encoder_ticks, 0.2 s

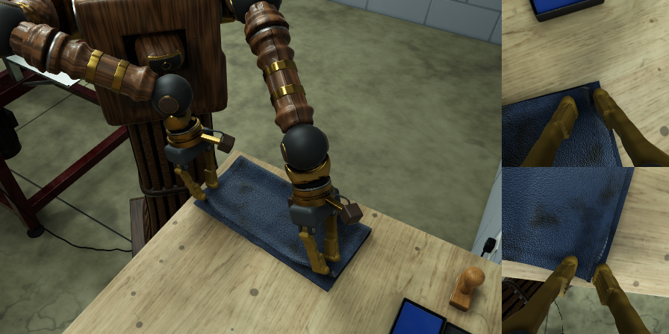R joints 118 6 62 90 -71 -55 37, 486 51 936, 20 17 -97, 64 -77 -1, 22. L joints 121 -10 -11 59 8 -35 40, 701 229 940, 45 12 -88, 59 -78 20, 22. Torso joints 339. Camera 1077 12 1596, -68 15 -72, 22 97 0
3386,2111,2754,3075,1244,1423,2470,22,3421,1937,1923,2722,2143,1653,2507,22,339

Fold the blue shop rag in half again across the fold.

3408,2128,2765,3077,1262,1402,2451,25,3429,1932,1920,2692,2142,1613,2514,27,339
